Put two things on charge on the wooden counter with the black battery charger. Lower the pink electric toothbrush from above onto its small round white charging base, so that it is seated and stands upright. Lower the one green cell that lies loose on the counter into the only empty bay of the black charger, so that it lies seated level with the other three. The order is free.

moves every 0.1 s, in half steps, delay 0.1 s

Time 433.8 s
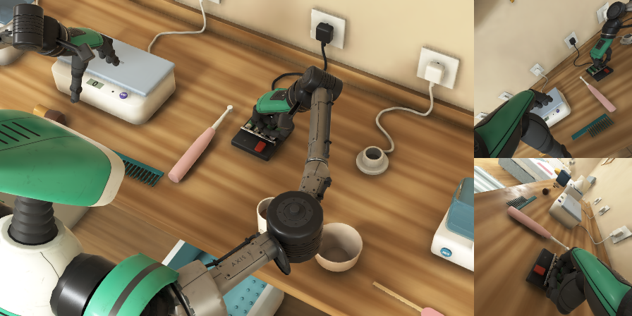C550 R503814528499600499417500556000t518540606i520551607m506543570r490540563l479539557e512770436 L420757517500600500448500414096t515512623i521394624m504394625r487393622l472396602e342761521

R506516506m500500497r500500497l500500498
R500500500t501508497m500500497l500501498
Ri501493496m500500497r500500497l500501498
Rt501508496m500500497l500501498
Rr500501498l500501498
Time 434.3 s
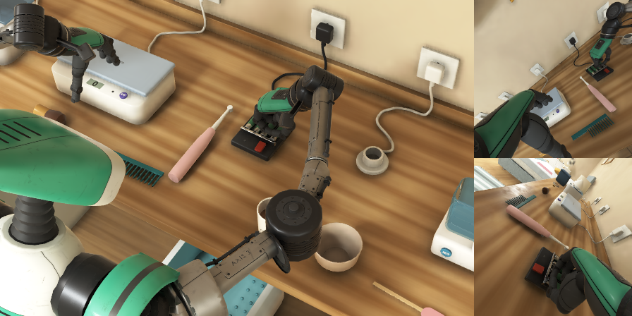C550 R504815528499600499417500556000t517540606i519550607m507543566r490540559l479541553e511770437 L420757518500600500448500414096t515512623i521394624m504394625r487393622l472396602e342761521

Rm500501498l500501498
Rr499501499
R500496500t501507496i501494496
R497472499t500498501i500504499m500500502r500500502l501499501
R489450498498498501500t498484503i497520502m500500505r500499504l501499503
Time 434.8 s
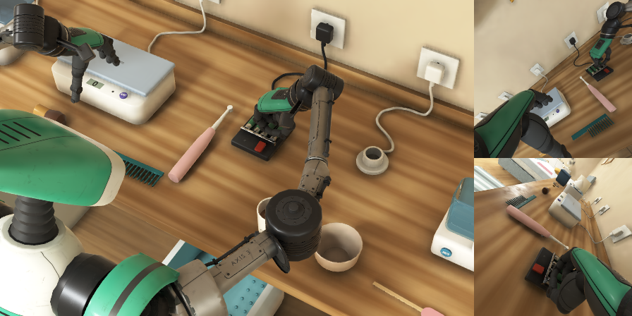C550 R504814528499600499417500556000t517540606i519550607m507544563r490541557l478542551e511770437 L420757518500600500448500414096t515512623i521394624m504394625r487393622l472396602e342761521

R463438495497498502500t497474502i497527502m500500507r500499507l500498505
R442438492495498503500t498477502i497525502m500499505l500499504
R444454494495498503500t499486501m500500506r500500504
R460476493t500495500i499505500r500500502l500500502e498478501
R479494497m500500503r500500502
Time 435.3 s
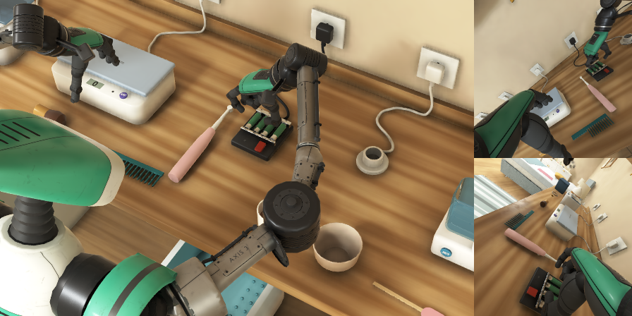C550 R493800527497600496416500555032t515515609i516580609m507544572r490540564l478540556e510765437 L420757518500600500448500414096t515512623i521394624m504394625r487393622l472396602e342761521

Rl500500502
Rt500500499i500499500
hold
R502504499t501503498i501496498l501499501
R508510502t501509498i501491498
R520520506t502512499i502489499
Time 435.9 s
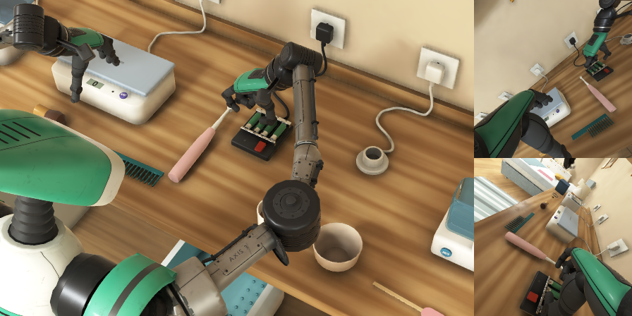C550 R492799527497600495416500555030t516516607i516578608m507544574r490540566l479539559e510763437 L420757518500600500448500414096t515512623i521394624m504394625r487393622l472396602e342761521

R528530510502500499500t501511499i501489500
R534534512503502498500t501508500i501488500
R536536512t501505500i501495500
R535536510i501495500
R530536509503500498500t500505500
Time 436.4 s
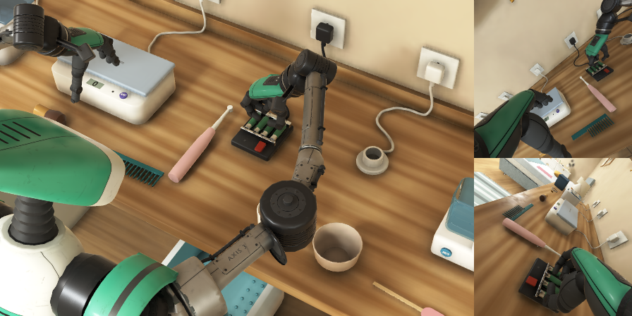C550 R500807530498600497417500556009t517529607i518563608m507544574r490540566l479539559e509767439 L420757518500600500448500414096t515512623i521394624m504394625r487393622l472396602e342761521

R525534510t499496499i500496499
R518528505t500500498i501494498m500500498r500501498l500500498
R508522502t500502500i500499500m500500501r500501500l500500501
R503512501501500497500t501503501l500500501
Rt500504501r500500501
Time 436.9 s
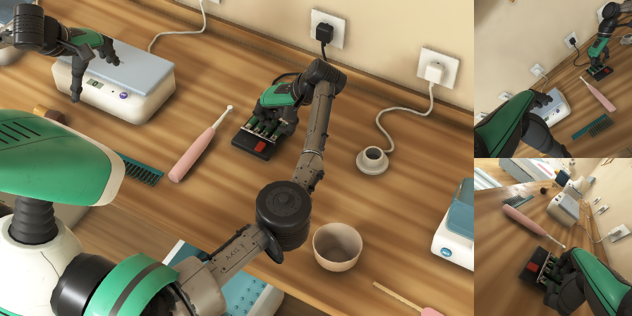C550 R505814531499600498417500555004t517532607i519559607m507543574r490541566l479539559e507771442 L420757518500600500448500414096t515512623i521394624m504394625r487393622l472396602e342761521

Rt500501499i500499499m499500500l500500499
R500500500t500503499i500497500l501500500
Rt500504500i500495501l501500500
Ri500496501l500500501
Rt500503500i501495500
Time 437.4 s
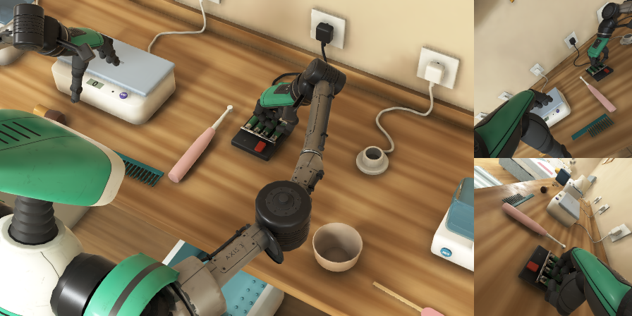C550 R505814531499600498417501555000t518536606i518556608m506543574r490541566l479539560e507771442 L420757518500600500448500414096t515512623i521394624m504394625r487393622l472396602e342761521

Rt500502500i501495499
Rt500502500
Rt500503500
Rt500504500
Rt500505500
Rt500501499i500497499l500500499
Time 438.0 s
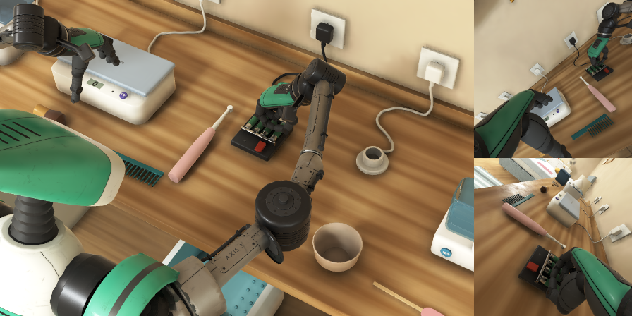C550 R505814531499600498417501555000t518539607i519552608m506543574r490541566l479539560e507771442 L420757518500600500448500414096t515512623i521394624m504394625r487393622l472396602e342761521

Rt500502498i500496498m501500498r500500498l500500498
Rm501500497r500500497l501500497
R500506500501502502500m500500497r500500497
R500510500m500500497r500500497l501501498
R500512500l500501498
R498512501m500501498r500501498
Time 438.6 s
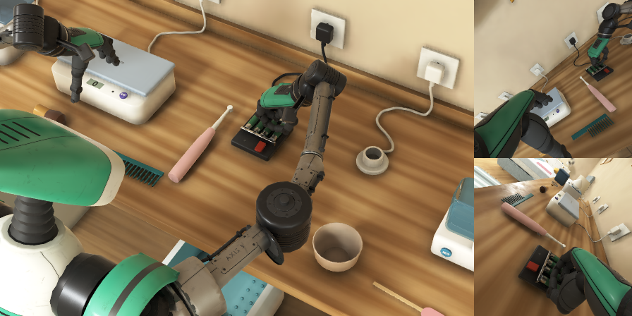C550 R505815532499600499417500556000t517540606i519551608m506543571r490540563l479539557e507771441 L420757518500600500448500414096t515512623i521394624m504394625r487393622l472396602e342761521

R498512501
R499512498i501498499l500500499
R499512498
R500510500t501502499
R500510500i500499498
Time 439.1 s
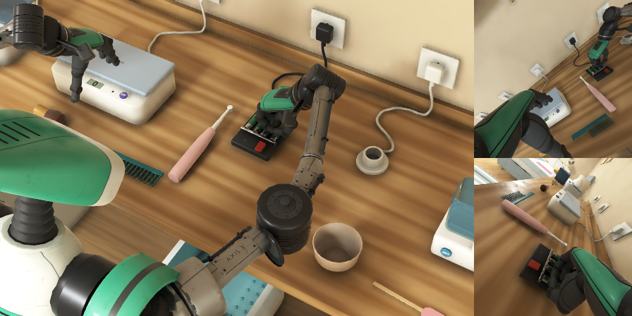C550 R505817532499600499417500556000t517540606i520551608m506544569r490541561l479540555e507772441 L420757518500600500448500414096t515512623i521394624m504394625r487393622l472396602e342760521

hold
Rt500503499i500497498
Rt501505497i501494497m500500499r500500499
R500502500t501506496i501493496m500500497r500501497l500501498
Rt501506497
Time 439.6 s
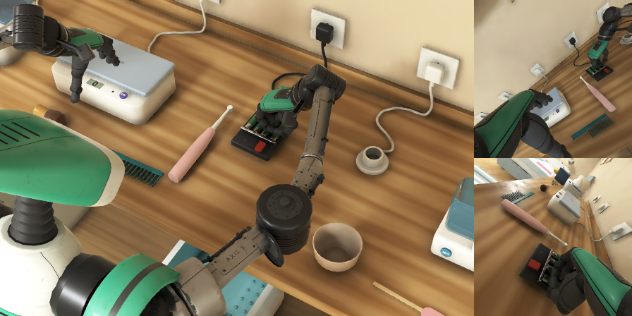C550 R505817532499600499417499556000t517540605i520551607m506544568r490541560l478540555e507772442 L420757518500600500448500414096t515512623i521394624m504394625r487393622l472396602e342761521

Rm500500497l501501498
Rm500500497r499501498l500501498
Rr499501498
Rm500501498
R499494498t501505497i501496497
